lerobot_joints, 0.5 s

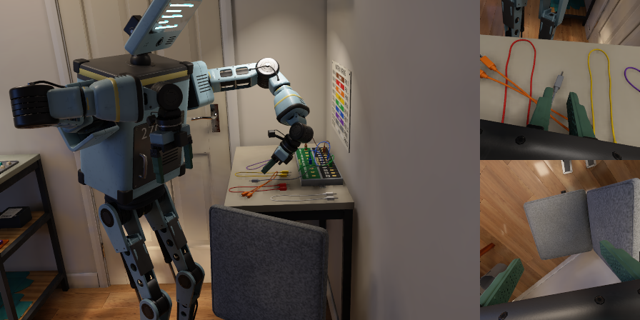R joints 131 58 -110 122 -75 86 -119, 377 -264 247, 0 0 -100, 1 100 0, 110. L joints -66 138 39 89 138 -79 38, 344 298 58, -66 -20 -72, -28 96 0, 22. Torso joints 498. Base. Camera 1125 -1091 637, -51 80 -32, 85 52 -6
{"right_j1.pos": 131.1, "right_j2.pos": 57.9, "right_j3.pos": -110.1, "right_j4.pos": 122.0, "right_j5.pos": -74.9, "right_j6.pos": 86.0, "right_j7.pos": -118.5, "right_grip.pos": 100, "left_j1.pos": -66.0, "left_j2.pos": 138.4, "left_j3.pos": 38.9, "left_j4.pos": 88.7, "left_j5.pos": 138.2, "left_j6.pos": -78.9, "left_j7.pos": 37.7, "left_grip.pos": 20, "t1.pos": 498.1, "forward.pos": 0.0, "left.pos": 0.0, "turn_left.pos": 0.0}

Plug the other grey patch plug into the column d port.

{"right_j1.pos": 130.9, "right_j2.pos": 57.9, "right_j3.pos": -110.2, "right_j4.pos": 121.9, "right_j5.pos": -75.0, "right_j6.pos": 86.0, "right_j7.pos": -118.6, "right_grip.pos": 100, "left_j1.pos": -66.7, "left_j2.pos": 142.0, "left_j3.pos": 34.6, "left_j4.pos": 94.2, "left_j5.pos": 136.0, "left_j6.pos": -72.9, "left_j7.pos": 35.4, "left_grip.pos": 20, "t1.pos": 498.5, "forward.pos": 0.0, "left.pos": 0.0, "turn_left.pos": 0.0}
